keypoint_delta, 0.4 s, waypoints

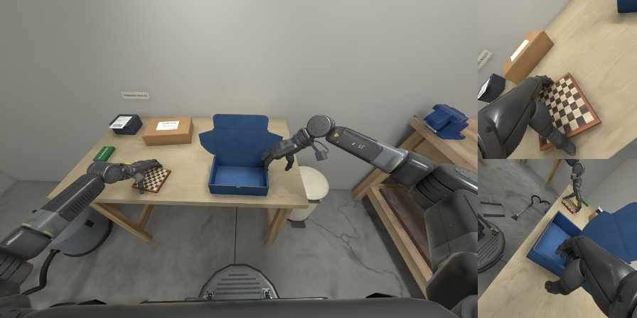R 151 495 397, 0 100 1, -100 0 5, 64, tips 15 7 124, 21 86 125, 4 86 125, -13 87 121, -28 89 109. L -404 615 427, 1 100 4, -23 4 -97, 96, tips 15 27 114, 21 -118 116, 4 -119 118, -12 -120 113, -28 -117 92. Base. Head -1 48. Camera 1480, 0 74 67, 100 0 0

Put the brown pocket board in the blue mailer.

R500500500495500500504500500t500500500i500499500m500500500r500499500l500500500 L500500500500500500500500500t500496503i500502501m500508505r500509505l500508506 B500500500
